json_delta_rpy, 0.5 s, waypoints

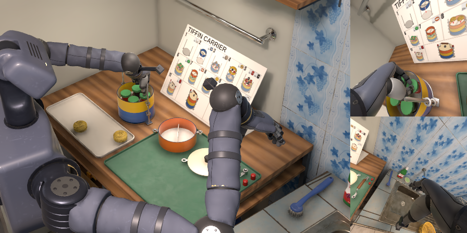R 567 -229 393, 0 0 -100, 100 0 0, 96, tips 15 -12 123, 21 106 124, 4 106 125, -13 107 122, -28 104 102. L 575 466 113, 2 0 -100, -65 -76 -1, 0, tips 16 -38 123, 17 -54 124, 6 -43 72, -10 -40 63, -21 -39 57. Base. Camera -93 -1064 1332, 36 69 -63, 88 -47 -1

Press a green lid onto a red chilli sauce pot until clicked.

{"right": {"position": {"x": 2.0, "y": 1.6, "z": -0.5}, "rotation": {"roll": -0.1, "pitch": 0.1, "yaw": 0.0}}, "left": {"position": {"x": 1.4, "y": 0.8, "z": -1.3}, "rotation": {"roll": -0.1, "pitch": 0.5, "yaw": 0.0}, "thumb": {"thumb_x": 0.1, "thumb_y": -2.3, "thumb_z": -0.1}, "index": {"index_x": -0.5, "index_y": 0.4, "index_z": -0.3}, "middle": {"middle_x": 0.0, "middle_y": -0.1, "middle_z": -5.0}, "ring": {"ring_x": 0.1, "ring_y": -0.9, "ring_z": -5.0}, "little": {"little_x": 0.3, "little_y": -1.1, "little_z": -3.8}}, "base": {"forward": 0.1, "left": 0.0, "turn_left": 0.0}}
